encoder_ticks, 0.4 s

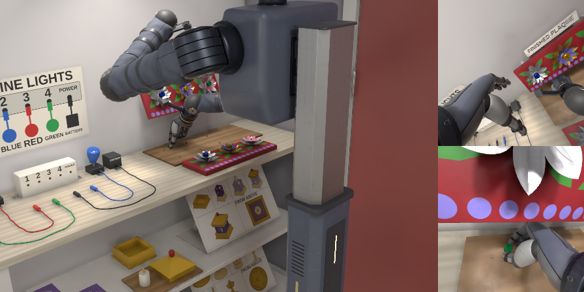R joints 39 18 -51 66 9 -54 83, 675 -138 23, 18 29 -94, 86 -52 0, 10, tips 16 29 125, 15 64 126, 6 44 74, -10 40 66, -22 39 60. L joints 68 8 -58 92 31 -101 59, 590 -17 315, 0 0 -100, -100 0 0, 96, tips 15 12 123, 21 -106 124, 4 -106 125, -13 -107 122, -28 -104 102. Torso joints 788. Base. Camera -789 971 683, 69 -64 -35, -69 -73 -2
2496,2251,1467,2796,2148,1428,2995,10,16,29,125,15,64,126,6,44,74,-10,40,66,-22,39,60,2819,2142,1393,3093,2395,895,2717,96,15,12,123,21,-106,124,4,-106,125,-13,-107,122,-28,-104,102,788,0,0,2048

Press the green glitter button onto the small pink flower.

2496,2250,1467,2793,2146,1430,2996,0,16,37,123,16,54,124,6,44,72,-9,40,64,-21,39,58,2819,2142,1393,3091,2395,896,2717,96,15,12,123,21,-106,124,4,-106,125,-13,-107,122,-28,-104,102,788,0,0,2048
